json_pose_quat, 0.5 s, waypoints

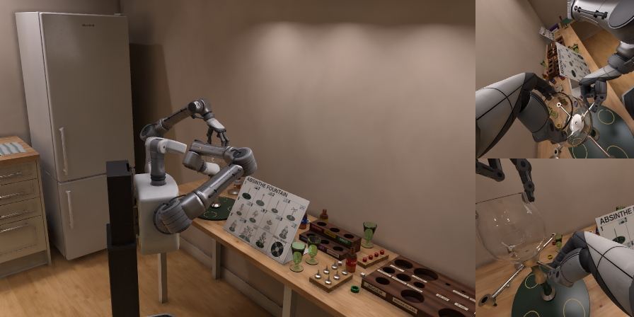R 381 317 1027, 17 69 -71, 97 -24 0, 0, tips 17 40 134, 18 59 135, 7 48 68, -11 47 60. L 415 380 1173, 0 0 -100, -64 77 0, 77, tips 11 -5 134, 26 -98 135, 6 -98 135, -11 -47 60. Base. Camera -147 -1698 1782, 30 91 -30, 95 -30 3
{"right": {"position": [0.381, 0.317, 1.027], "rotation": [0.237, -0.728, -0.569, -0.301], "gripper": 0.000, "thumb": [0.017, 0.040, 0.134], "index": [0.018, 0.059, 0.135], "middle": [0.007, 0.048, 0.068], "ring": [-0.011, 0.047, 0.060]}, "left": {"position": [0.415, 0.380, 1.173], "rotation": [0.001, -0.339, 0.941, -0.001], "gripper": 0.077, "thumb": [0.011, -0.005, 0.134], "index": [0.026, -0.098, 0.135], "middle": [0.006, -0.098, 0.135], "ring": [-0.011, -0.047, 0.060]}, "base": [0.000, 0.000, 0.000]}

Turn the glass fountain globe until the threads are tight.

{"right": {"position": [0.381, 0.316, 1.029], "rotation": [0.238, -0.726, -0.570, -0.301], "thumb": [0.021, 0.074, 0.118], "index": [0.024, 0.027, 0.117]}, "left": {"rotation": [0.000, -0.248, 0.969, -0.002], "gripper": 0.062, "thumb": [0.012, -0.044, 0.129], "index": [0.026, -0.078, 0.135], "middle": [0.007, -0.082, 0.134], "ring": [-0.012, -0.046, 0.060]}}
